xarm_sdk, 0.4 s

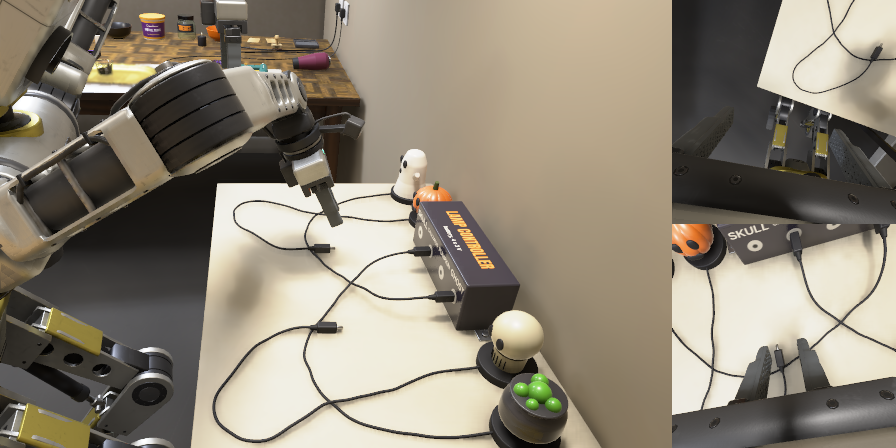R 499 -52 90, 42 -6 -91, -14 -99 0, 31. L 364 175 256, 0 0 -100, 0 -100 0, 110. Base. Camera 273 -756 519, 27 81 -52, 96 -27 7
right.set_servo_cartesian([498.9, -52.5, 90.0, 180.0, -25.0, -7.9])
right.set_gripper_position(239)
left.set_servo_cartesian([363.6, 175.1, 256.1, 180.0, 0.0, 0.0])
left.set_gripper_position(850)
base.move(0.0, 0.0, 0.0)

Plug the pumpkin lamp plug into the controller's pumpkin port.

right.set_servo_cartesian([464.4, -30.5, 68.8, 179.9, -25.0, -7.9])
left.set_servo_cartesian([363.7, 175.2, 256.1, 180.0, -0.1, 0.0])
